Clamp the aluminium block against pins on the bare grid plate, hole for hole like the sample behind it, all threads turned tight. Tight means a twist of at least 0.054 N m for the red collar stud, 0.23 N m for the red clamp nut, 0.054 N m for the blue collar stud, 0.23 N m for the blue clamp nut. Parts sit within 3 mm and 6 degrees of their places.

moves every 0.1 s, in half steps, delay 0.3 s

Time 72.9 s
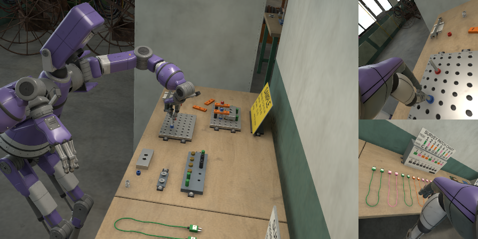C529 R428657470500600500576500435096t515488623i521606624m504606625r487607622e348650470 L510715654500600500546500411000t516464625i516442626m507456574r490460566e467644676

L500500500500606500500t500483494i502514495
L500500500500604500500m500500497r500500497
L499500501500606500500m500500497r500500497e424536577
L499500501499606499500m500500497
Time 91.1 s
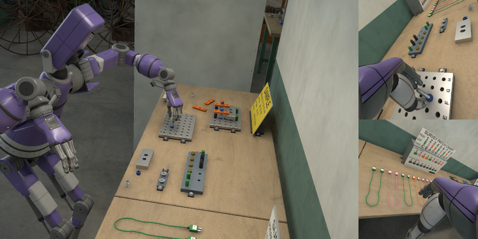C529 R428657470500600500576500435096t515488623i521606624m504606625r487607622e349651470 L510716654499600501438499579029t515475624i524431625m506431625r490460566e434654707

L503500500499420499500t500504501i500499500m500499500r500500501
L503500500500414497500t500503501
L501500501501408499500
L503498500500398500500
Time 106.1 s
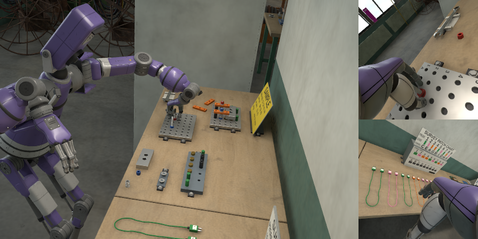C529 R427657470500600500576500435096t515488623i521606624m504606625r487607622e349651470 L513727676500600500579500439027t515474625i524432626m506432625r490460566e467655677

L500504500500506500500i500507500m500505500
L500504500500506500500t500494500m500505500
L500504500501506501500t500500499i500500499m500505500e499494499
L499504501501512501500m500505500e500492500
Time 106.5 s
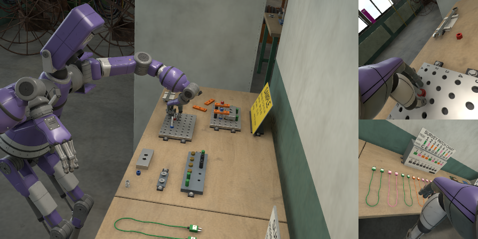C529 R427657470500600500576500435096t515488623i521606624m504606625r487607622e349651470 L513727676500600500578500437021t515472625i524435626m506436625r490460566e466654678

L499504501499544501500t500496499i500502499m500501499
L499504501499580501500t500489498i499506499m500503498r500500499
L499504501500598500500r500500497
L499504501500602500500t499492498
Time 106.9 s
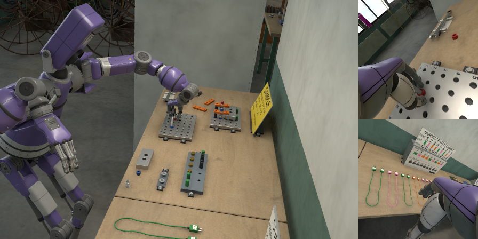C529 R428657470500600500576500435096t515488623i521606624m504606625r487607622e349651470 L513727676500600500571500430017t516471624i524437625m506441626r490460566e466653678

L499504501500604500500t499492498i500504499m500504499r500500497
L499504501500602500500t499491497m500504498r500500497
L499504501500602500500t499490497i499505499m500505498
L499504501500602500500t499488497r500499498
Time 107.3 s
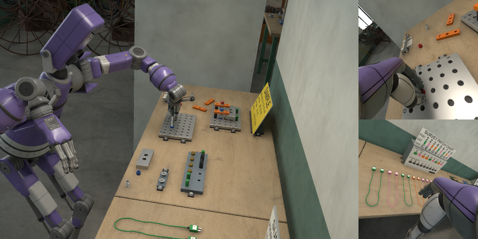C529 R428657470500600500576500435096t515488623i521606624m504606625r487607622e349651470 L513727676500600500506500400011t517466624i523441625m506441625r490460564e459651688

L499502501500602500500
L499504501500600500500t499486496i499506498m500505498r500499498
L499504501500602500500t499485495i499507497m500506497r500499498
L499504501500600500500t499483494i499508497m500508497r500499498
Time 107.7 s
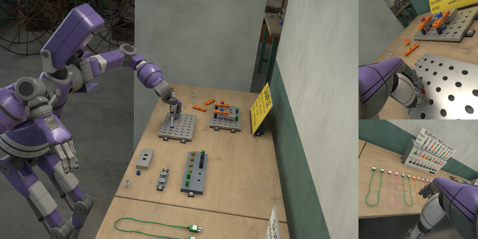C529 R427657470500600500576500435096t515488623i521606624m504606625r487607622e349651470 L513727676500600500435499424010t517466624i523441625m506441625r490459561e444653701

L500504503499588499500
L500504503499576499500t499482493i499509497m500509496r500499498
L499504501500570500500
L501504501500570500500
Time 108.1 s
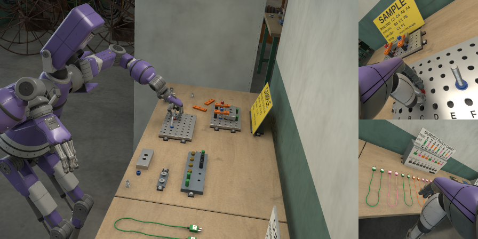C529 R427657470500600500576500435096t515488623i521606624m504606625r487607622e349651470 L513727676499600500400499496009t517466624i524442625m506441625r490458558e426657710

L501504501499568499500
L501504501499568499500
L501504501500570500500
L500504500500574500500
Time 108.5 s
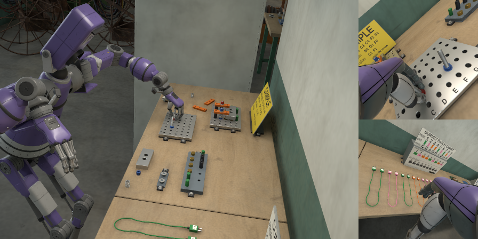C529 R427657470500600500576500435096t515488623i521606624m504606625r487607622e349651470 L513727676499600500412499547009t517466624i524442625m507441625r490457557e426657710

L500504500500582500500
L500504500499592501500
L500504500499600501500
L499504499500602500500e594502434
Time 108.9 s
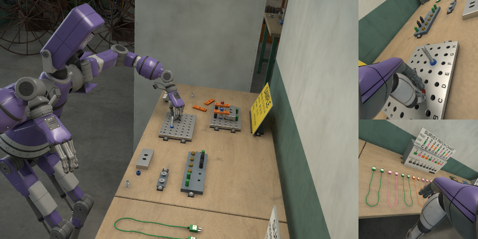C529 R428657470500600500576500435096t515488623i521606624m504606625r487607622e349651470 L513727676500600501443499582009t518465624i524442625m506442625r490457557e432656708

L499504499500604500500
L499504499501604501500t493483494i498510497r500500499
L496504499500584503500t490485495i497511496
L494504500500544503500t487491497i498510497m500502499
